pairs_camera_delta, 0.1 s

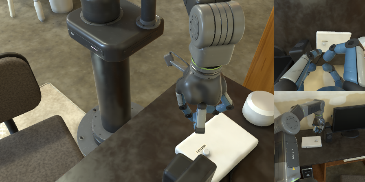R 134 59 652, 1 68 73, 100 4 -5, 7, tips 0 0 147, 23 0 108, 0 23 108, -23 0 108. Camera 1423, -1 -68 -73

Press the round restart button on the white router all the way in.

position x=-8 y=-6 z=-3 rotation rx=+0.2 ry=-0.2 rz=+0.1 grip=+1 thumb thumb_x=+0 thumb_y=+0 thumb_z=+0 index index_x=+0 index_y=+0 index_z=+0 middle middle_x=+0 middle_y=+0 middle_z=+0 ring ring_x=+0 ring_y=+0 ring_z=+0
